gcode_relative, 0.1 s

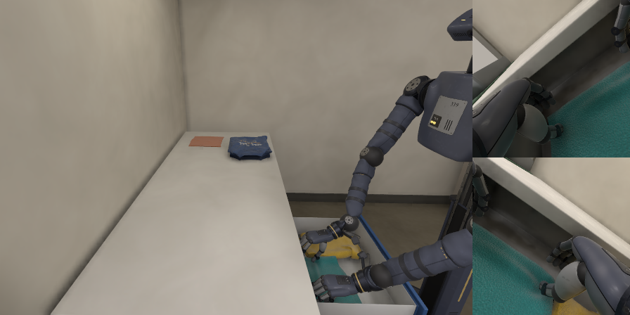R 551 56 701, 36 14 -92, 93 6 37, 37, tips 15 20 124, 21 72 126, 4 72 125, -12 72 122, -28 75 109. L 556 243 700, 37 -7 -93, -92 10 -37, 37, tips 15 -20 124, 21 -72 125, 4 -72 125, -13 -73 122, -27 -75 110. Base. Camera 844 900 1487, 0 -93 -38, -100 0 0

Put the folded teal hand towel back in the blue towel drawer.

T1 G91 G1 X-1.1 Y-0.4 Z2.2 A-0.2 B0.5 C0.0 S38.5
T1 M100 (thumb) 0.0 0.2 1.0
T2 G91 G1 X-0.6 Y0.3 Z2.0 A-0.3 B0.5 C0.0 S38.3
